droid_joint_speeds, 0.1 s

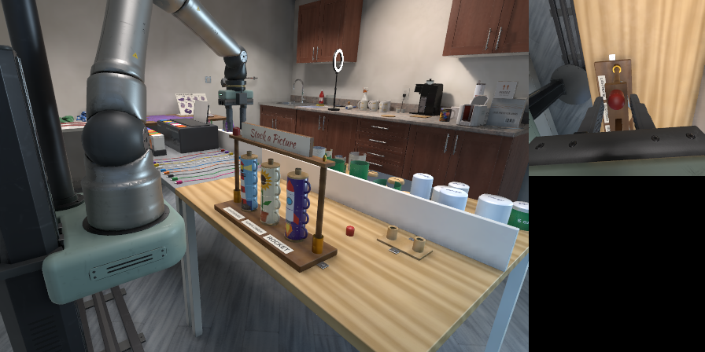R joints -62 25 -39 101 18 60 106, 459 262 300, 0 0 -100, 100 2 0, 38. Torso joints 590. Base. Camera -58 -618 455, 56 77 -31, 81 -58 1

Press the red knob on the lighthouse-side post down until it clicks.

[0.03, 0.06, 0.03, 0.03, 0.04, -0.08, -0.03, 0.65, 0.000, 0.000, 0.000, 0.00]
